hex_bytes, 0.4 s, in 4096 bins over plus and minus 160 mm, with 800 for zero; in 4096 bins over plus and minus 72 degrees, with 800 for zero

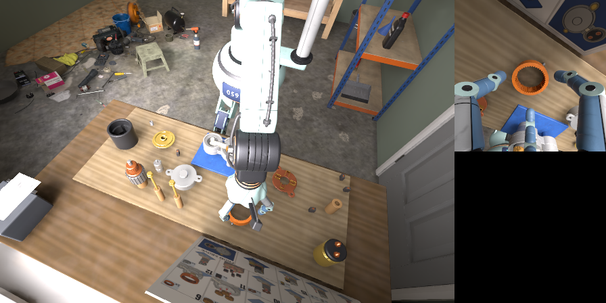R 62 564 222, 0 100 1, -94 0 35, 90, tips 0 -53 147, 46 26 147, -46 27 146. Base. Camera 1438, 3 82 57, 100 -4 0

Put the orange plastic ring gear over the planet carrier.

8177EE85D8008008005E7800800800800800800800800800800800800
